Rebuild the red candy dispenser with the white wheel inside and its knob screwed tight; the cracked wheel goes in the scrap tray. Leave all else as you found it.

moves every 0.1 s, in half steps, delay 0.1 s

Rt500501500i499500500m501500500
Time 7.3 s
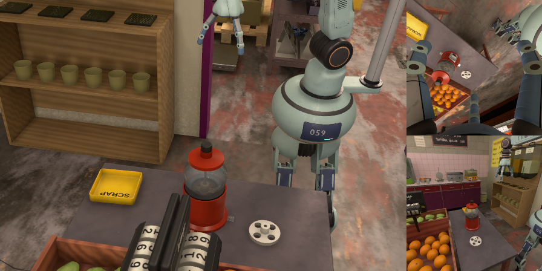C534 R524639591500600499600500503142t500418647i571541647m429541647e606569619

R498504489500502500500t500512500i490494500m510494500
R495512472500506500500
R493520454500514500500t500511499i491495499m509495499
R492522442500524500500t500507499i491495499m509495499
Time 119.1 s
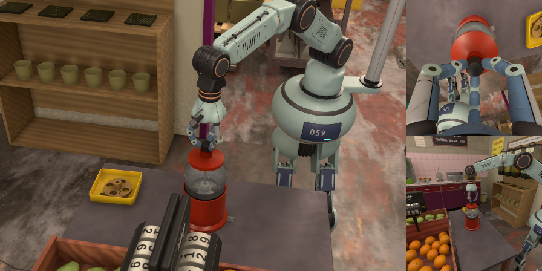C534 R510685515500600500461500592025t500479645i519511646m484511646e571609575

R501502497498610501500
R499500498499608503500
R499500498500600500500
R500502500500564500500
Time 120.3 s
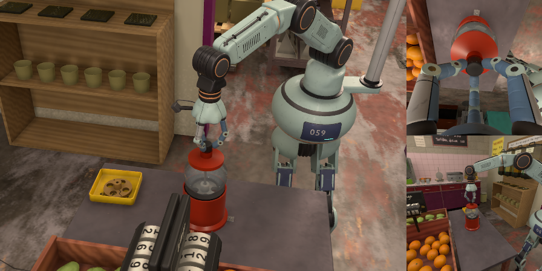C534 R510685515500600500546500589028t500478646i520512646m482511646e571608575

R500502500500418500500
R500500500500402500500t500501500
R500498500500394500500t500501500
R500498500500390500500
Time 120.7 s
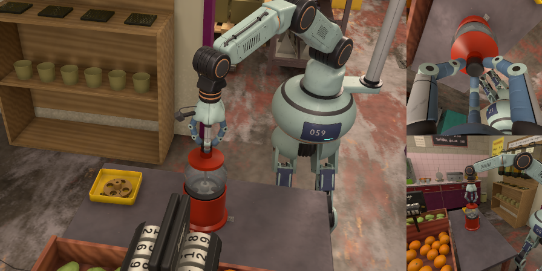C534 R511686515500600500483500598031t500476645i522512646m481512646e571608575

R500500500501392497500
R499500498501392497500
R497500499500390500500
R500500500500388500500
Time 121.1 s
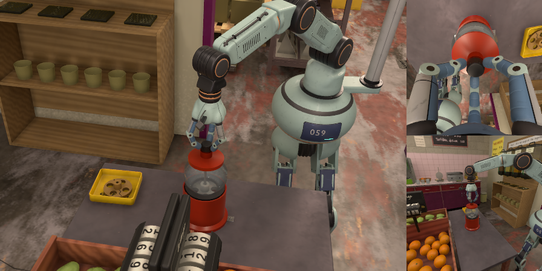C534 R510685515500600500416500555032t500477645i522512646m480511646e571608575

R500500500500390500500
R500500500500390500500
R500500500502390499500
R499500498502390499500m502501499
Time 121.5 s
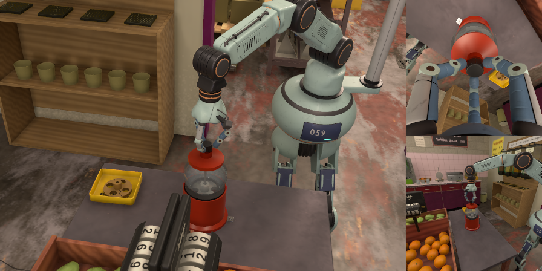C534 R510685515500600500403500475032t500477645i522512646m480512646e571608575

R499500498499392498500
R500500500499390498500m503501499
R500500500500390500500
R502500499502388499500
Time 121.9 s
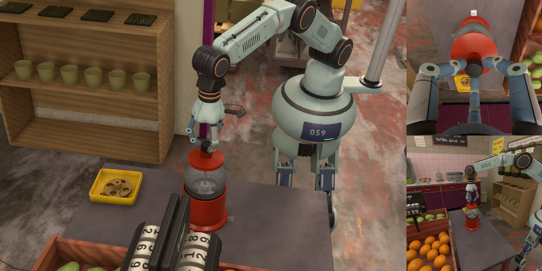C534 R510685515500600500453500412032t500477645i522512646m481513646e571608576

R502500499502388499500
R500500500500390500500m502499500
R500500500500392500500
R500500500500392500500
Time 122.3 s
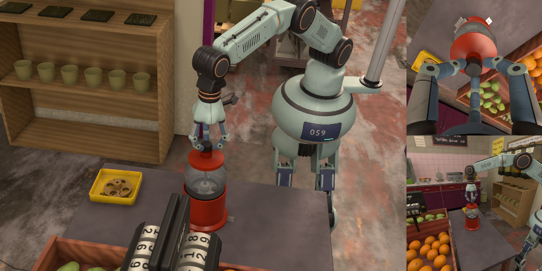C534 R510685515500600500534500406031t500476645i522512646m481513646e571608575

R500500500500390500500
R500500500500388500500m501499500
R502500499502390499500
R502500499502390499500
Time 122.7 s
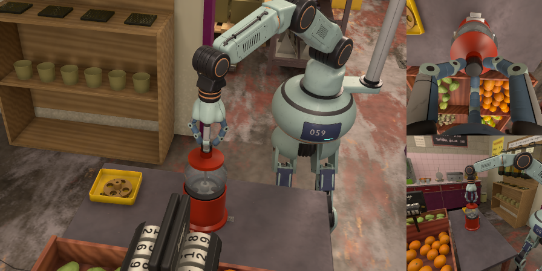C534 R510685515500600500592500461031t500476646i522512646m482512646e571609575

R500500500500390500500t500501499m500500499
R501500502500390500500m499500500
R501498502500396500500
R500498500500436500500t500501500
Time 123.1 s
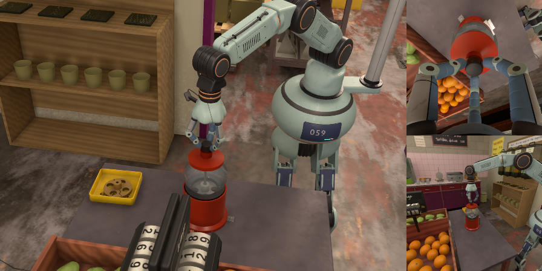C534 R510685515500600500591500541031t500476645i522512646m482512646e571608575

R500500500500476500500
hold
Rt500501500
R500500500500502500500t500497501i496498500m503497500
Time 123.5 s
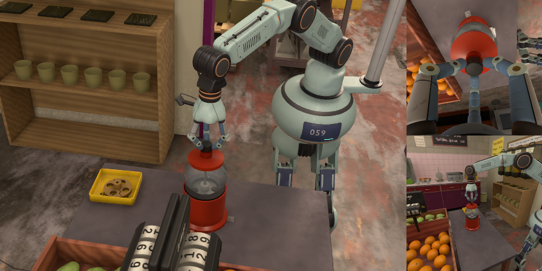C534 R510685515500600500582500558031t500477645i522512646m481512646e571608575

R500500500500506500500
R497500499500514500500t500497501m503497500
R497500499500524500500i500501500m500499500
R498500501500538500500t500504499i494497498m506496497
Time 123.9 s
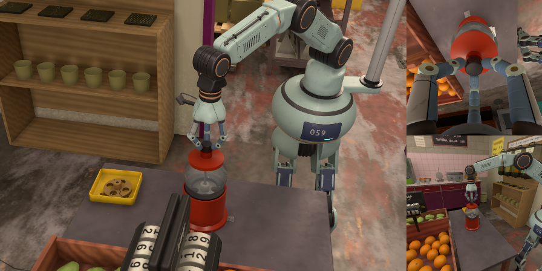C534 R510685515500600500586500551030t500474646i520511647m482511647e571608575

R498500501500560500500t500510496i488494494m513492493
R497500499500582500500t500513495i484491492m517489491
R497500499500598500500
R498500501500608500500t500509497
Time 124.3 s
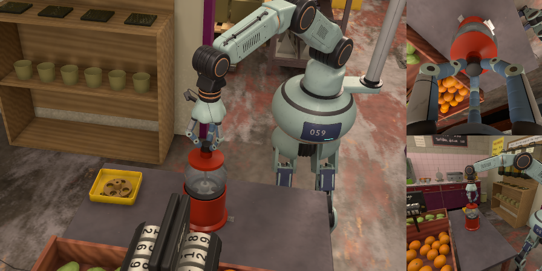C534 R510685515500600500600500504025t500478645i518510646m483511646e571609575

R498500501501610502500t500508497
R498500501501610502500
R498500501498610501500m516489491
R498500501498610501500
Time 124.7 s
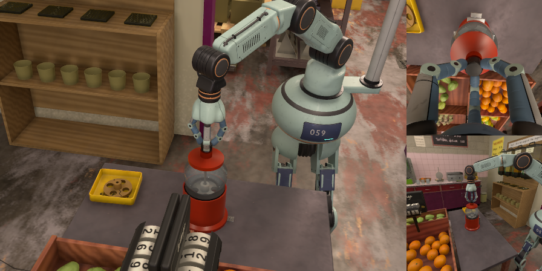C534 R510685515500600500571500429025t500478645i519509646m484511646e571608575

R499500503500612500500
R501500502500612500500i484494492
R501500502500612500500
R501500502500610500500
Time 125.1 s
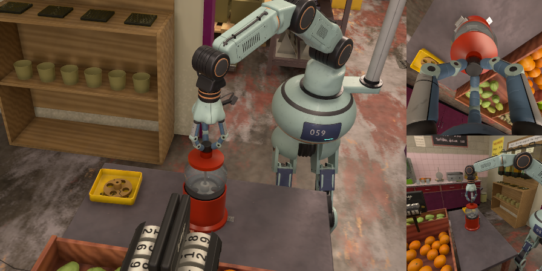C534 R510685515500600500495500400025t500478645i518510645m483511646e571608576

R501500502500610500500
R501500502500612500500
R501500502500610500500
R501500502500610500500
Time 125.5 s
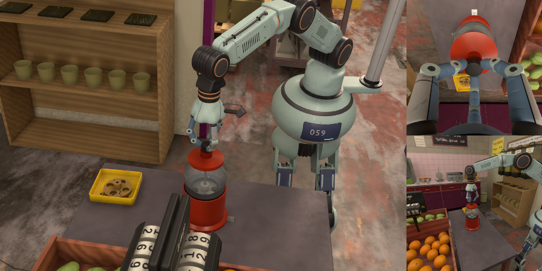C534 R510685515500600500423500436025t500478645i518510645m483511646e571609575

R503500501500610500500
R503500501500610500500
R503500501500610500500
R502500499498610501500
